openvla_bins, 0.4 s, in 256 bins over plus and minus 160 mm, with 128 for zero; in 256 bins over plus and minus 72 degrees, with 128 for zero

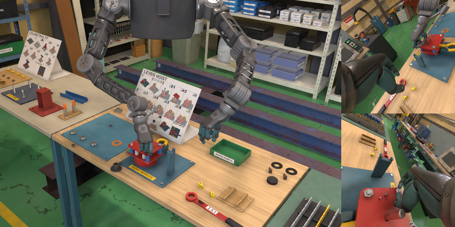R -103 176 1521, -2 89 46, 29 44 -85, 4, tips 16 35 106, 19 63 108, 6 45 62, -11 43 56. L 154 106 1384, -2 88 47, 93 -16 34, 17, tips 15 -25 125, 15 -70 125, 6 -43 74, -10 -40 66. Base. Camera 947, 2 -89 -46

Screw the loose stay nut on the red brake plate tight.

128 128 128 128 128 128 0 129 129 127 128 128 128 128 128 128 128 128 128 128 128 128 128 128 128 44 128 128 128 128 128 128 128 128 128 128 128 128 128 128 128
